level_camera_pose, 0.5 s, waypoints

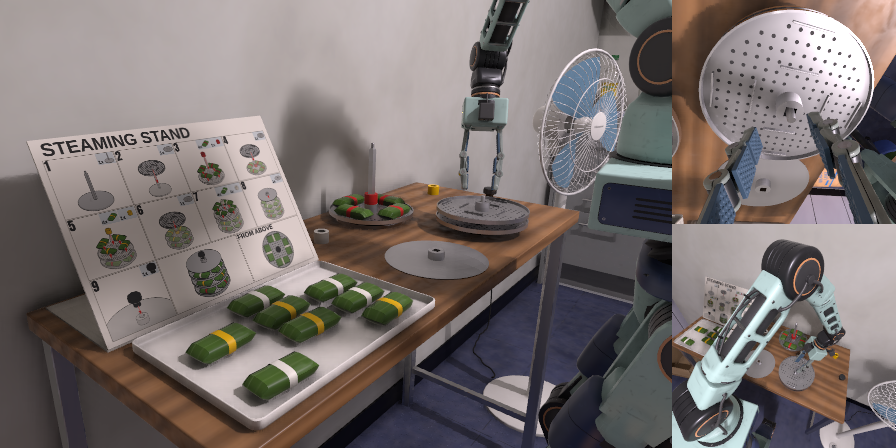R 327 268 1141, -6 94 -33, 99 0 -17, 52. Base. Camera 379, 0 31 95, 100 -1 0
R582567535494594467599500483052 B500500500

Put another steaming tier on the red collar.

R584569534494594466599500483052
